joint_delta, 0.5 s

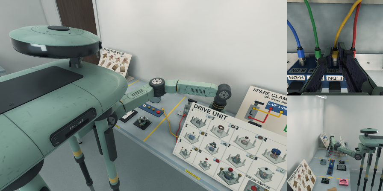R joints 18 101 87 65 81 97 102, 622 -497 53, 0 0 -100, 10 99 0, 14. Torso joints 615. Base. Camera -143 -449 681, 72 42 -55, 51 -86 2

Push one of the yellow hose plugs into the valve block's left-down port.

R499500500505500499496516 B500500500
